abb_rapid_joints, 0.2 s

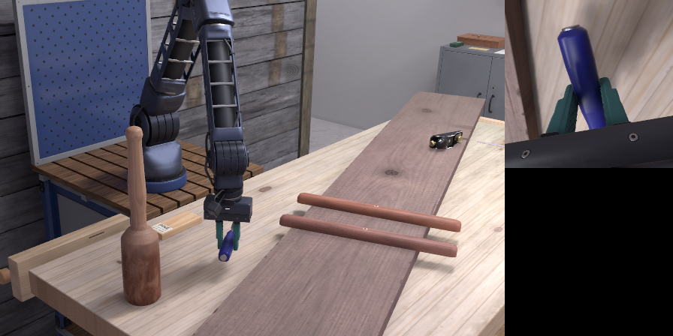R joints 9 29 -20 114 15 40 18, 717 -350 60, 0 0 -100, -83 -55 0, 27. Camera 1632 -1336 777, -61 71 -36, 76 65 2
MoveAbsJ [9.1,29.3,-19.7,113.6,15.1,39.7,18.2], vmax, fine, tool0;
g_MoveTo 27.3;

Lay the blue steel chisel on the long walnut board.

MoveAbsJ [7.3,33.1,-21.3,104.2,16.1,46.0,26.2], vmax, fine, tool0;
g_MoveTo 17.1;
